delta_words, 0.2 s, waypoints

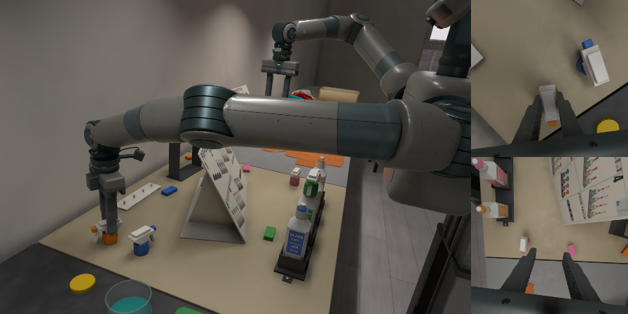R 172 239 1197, 0 100 0, -89 0 45, 51. L -297 510 737, 0 100 0, 64 0 -77, 27. Base. Camera 563, 3 36 93, 100 -9 0

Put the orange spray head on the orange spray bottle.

R right 0 ccw 1 L right 89 up 123 near 21 tipaway 2 cw 21 tipleft 1 close 10 B500500500
